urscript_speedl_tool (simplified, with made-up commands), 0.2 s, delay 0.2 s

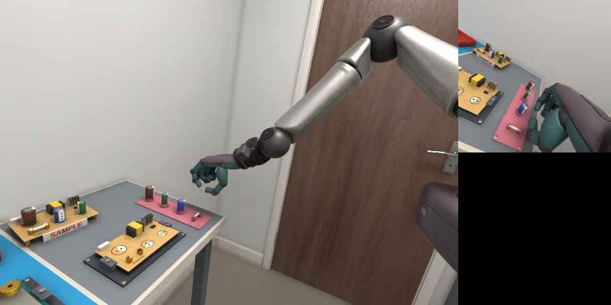R -42 271 578, -30 95 0, -85 -27 45, 6, tips 18 32 106, 18 62 108, 6 43 74, -10 40 66, -22 40 59. Camera 358, 3 26 97, 99 -12 0

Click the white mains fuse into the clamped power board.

speedl(in_tool([-0.004, -0.002, 0.007, 0.00, 0.00, 0.00]), a=5)
rq_move(240)
set_thumb([0.000, 0.000, 0.000])
set_index([0.000, 0.000, 0.000])
set_middle([0.000, 0.000, 0.000])
set_ring([0.000, 0.000, 0.000])
set_little([0.000, 0.000, 0.000])
